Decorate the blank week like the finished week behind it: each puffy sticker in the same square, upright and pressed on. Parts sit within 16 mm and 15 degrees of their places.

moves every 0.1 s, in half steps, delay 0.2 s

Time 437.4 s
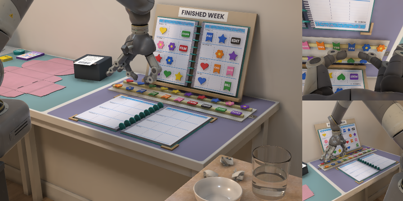C521 R487636642498600501419498558029t500472658i530624658m500525660r470624658e426519580

R500534500
R500526500
R498516499
R498508499
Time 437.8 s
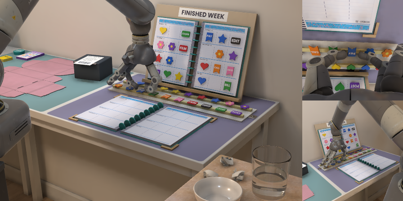C521 R487643642498600501419498559029t500473658i530624658m500525660r470624658e428522582

hold
Rt500499501
hold
Rt500502501m500496501
R498504499t500504501
R498500499m500496501
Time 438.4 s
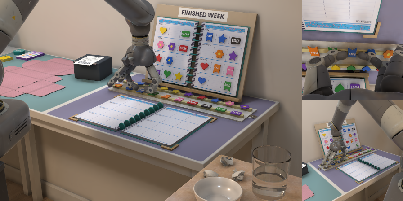C521 R487643642499600501419499558028t500473657i530624658m500525660r470624658e428522582

R497500501t500504500m500495500
Rt500503500m500495500
Rt500503500m500495500
Rt500498500m500495500
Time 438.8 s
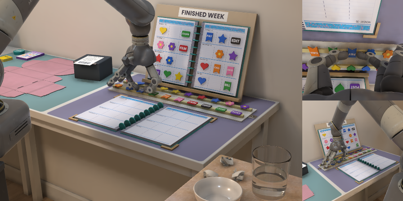C521 R487643642499600501419498558019t500477658i530624658m500520660r470624658e428522582

Rt500499500m500499499
Rt500501499i500498501m500497498r500498501
Ri500496503m500499498r500496503
R500500500t500503499i500496504m500498499r500496504
